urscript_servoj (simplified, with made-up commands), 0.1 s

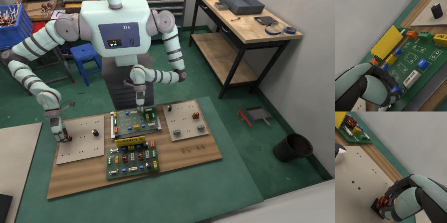R joints 13 71 -32 117 39 -56 73, 447 -346 51, 16 0 -99, 99 0 16, 20, tips 13 23 105, 20 56 106, 6 56 106. L joints 28 21 -55 126 44 -128 108, 353 37 57, 2 0 -100, -100 4 -2, 8, tips 12 -30 104, 20 -50 105, 5 -50 105. Torso joints 312. Base. Camera 897 32 757, -57 17 -80, 23 97 5
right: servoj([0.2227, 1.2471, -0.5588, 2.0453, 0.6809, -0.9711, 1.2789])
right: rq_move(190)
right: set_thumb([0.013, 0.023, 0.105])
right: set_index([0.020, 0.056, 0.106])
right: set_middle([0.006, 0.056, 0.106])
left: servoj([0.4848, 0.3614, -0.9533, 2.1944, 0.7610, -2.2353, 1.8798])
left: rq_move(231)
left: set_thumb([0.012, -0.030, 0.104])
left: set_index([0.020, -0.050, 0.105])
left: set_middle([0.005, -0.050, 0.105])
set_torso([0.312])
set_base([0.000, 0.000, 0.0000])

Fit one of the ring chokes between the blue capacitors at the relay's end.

right: servoj([0.2209, 1.2427, -0.5601, 2.0416, 0.6748, -0.9686, 1.2782])
right: rq_move(219)
right: set_thumb([0.013, 0.028, 0.105])
right: set_index([0.020, 0.050, 0.106])
right: set_middle([0.006, 0.050, 0.106])
left: servoj([0.4924, 0.3735, -0.9684, 2.1873, 0.7560, -2.2158, 1.8883])
left: rq_move(255)
left: set_thumb([0.014, -0.041, 0.100])
left: set_index([0.019, -0.046, 0.103])
left: set_middle([0.005, -0.045, 0.103])
set_base([0.000, 0.000, -0.0001])
